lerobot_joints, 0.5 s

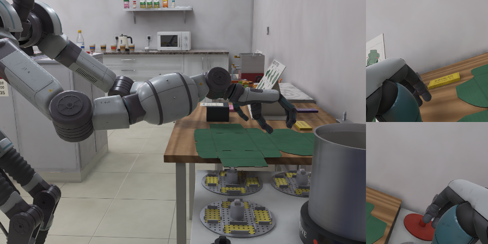R joints 81 27 -42 71 15 -46 49, 1051 -228 186, 47 11 -88, 88 -18 45, 44, tips 21 26 153, 30 90 155, 6 90 155. L joints 72 24 -34 72 0 -46 55, 1030 252 112, 49 -4 -87, -84 -30 -45, 43, tips 22 -26 153, 30 -90 155, 6 -90 155. Torso joints 427. Base. Camera 798 -1400 492, -5 97 -25, 100 5 -1
{"right_j1.pos": 80.6, "right_j2.pos": 27.3, "right_j3.pos": -41.6, "right_j4.pos": 71.2, "right_j5.pos": 14.7, "right_j6.pos": -45.8, "right_j7.pos": 48.8, "right_grip.pos": 37, "right_thumb_x.pos": 21.5, "right_thumb_y.pos": 26.0, "right_thumb_z.pos": 152.9, "right_index_x.pos": 29.7, "right_index_y.pos": 89.9, "right_index_z.pos": 154.7, "right_middle_x.pos": 5.9, "right_middle_y.pos": 90.1, "right_middle_z.pos": 154.5, "left_j1.pos": 71.7, "left_j2.pos": 23.9, "left_j3.pos": -34.1, "left_j4.pos": 71.9, "left_j5.pos": 0.0, "left_j6.pos": -46.5, "left_j7.pos": 55.4, "left_grip.pos": 37, "left_thumb_x.pos": 21.6, "left_thumb_y.pos": -26.0, "left_thumb_z.pos": 152.9, "left_index_x.pos": 29.7, "left_index_y.pos": -89.8, "left_index_z.pos": 154.7, "left_middle_x.pos": 5.7, "left_middle_y.pos": -90.1, "left_middle_z.pos": 154.5, "t1.pos": 427.2, "forward.pos": 0.0, "left.pos": 0.0, "turn_left.pos": 0.0}

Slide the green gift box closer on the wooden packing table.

{"right_j1.pos": 78.0, "right_j2.pos": 23.1, "right_j3.pos": -41.2, "right_j4.pos": 61.9, "right_j5.pos": 10.2, "right_j6.pos": -37.4, "right_j7.pos": 49.5, "right_grip.pos": 37, "right_thumb_x.pos": 21.6, "right_thumb_y.pos": 25.9, "right_thumb_z.pos": 152.9, "right_index_x.pos": 29.7, "right_index_y.pos": 90.4, "right_index_z.pos": 154.5, "right_middle_x.pos": 6.0, "right_middle_y.pos": 89.7, "right_middle_z.pos": 155.0, "left_j1.pos": 70.1, "left_j2.pos": 23.9, "left_j3.pos": -33.7, "left_j4.pos": 70.3, "left_j5.pos": -0.8, "left_j6.pos": -43.2, "left_j7.pos": 55.7, "left_grip.pos": 36, "left_thumb_x.pos": 21.7, "left_thumb_y.pos": -25.9, "left_thumb_z.pos": 152.9, "left_index_x.pos": 29.6, "left_index_y.pos": -89.4, "left_index_z.pos": 154.5, "left_middle_x.pos": 5.8, "left_middle_y.pos": -89.6, "left_middle_z.pos": 155.0, "t1.pos": 427.0, "forward.pos": 0.0, "left.pos": 0.0, "turn_left.pos": 0.0}
